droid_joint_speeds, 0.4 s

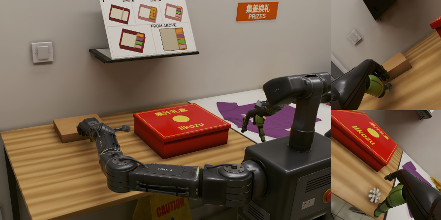R joints 125 58 -100 135 82 -82 76, 387 -181 85, 0 0 -100, 100 3 0, 92, tips 15 -8 124, 24 98 127, 6 101 125, -10 40 66, -21 39 60. L joints 85 51 -86 66 50 -21 39, 741 376 36, 57 -2 -82, -82 2 -57, 13, tips 15 -33 124, 21 -61 125, 4 -61 125, -12 -62 121, -28 -63 109. Torso joints 264. Base. Camera -619 845 731, 79 -48 -37, -50 -86 4

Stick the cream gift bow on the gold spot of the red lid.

[-0.11, -0.05, -0.08, 0.08, -0.18, -0.03, 0.26, 0.12, 0.000, 0.005, 0.001, 0.000, 0.000, 0.000, 0.000, -0.011, 0.000, 0.000, 0.000, 0.000, 0.000, 0.000, 0.000, 0.11, 0.32, 0.00, 0.56, -0.03, -0.33, 0.14, 0.80, 0.000, 0.007, 0.000, 0.000, -0.007, 0.000, 0.000, -0.008, 0.000, 0.000, -0.008, 0.000, 0.000, -0.010, 0.000, 0.003, 0.000, 0.000, 0.000]
